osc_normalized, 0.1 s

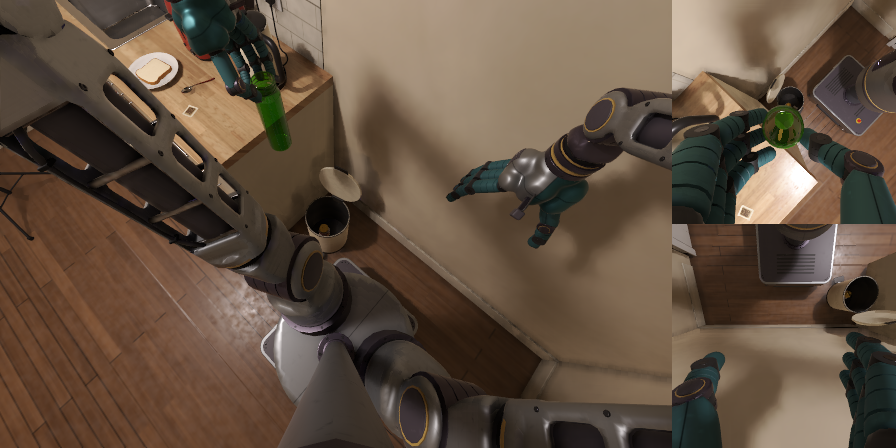R 525 -83 1033, 0 0 -100, 0 100 0, 202, tips 0 -119 232, 37 116 235, 0 116 235, -37 116 235. L 320 623 1158, 24 -24 -94, -72 -69 -1, 50, tips 0 39 231, 37 -38 235, 0 -40 235, -37 -27 232. Camera 15 41 1698, 26 24 -93, 68 -73 0

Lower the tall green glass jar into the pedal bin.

[0.000, 0.000, 0.000, 0.000, 0.000, 0.000, -1.00, 0.000, 0.000, 0.000, 0.000, 0.000, 0.000, 0.000, 0.000, 0.000, 0.000, 0.000, 0.000, 0.027, -0.071, -0.134, 0.001, -0.008, -0.038, 0.65, 0.000, 0.000, 0.000, 0.000, 0.000, 0.000, 0.000, 0.000, 0.000, 0.000, 0.000, 0.000]
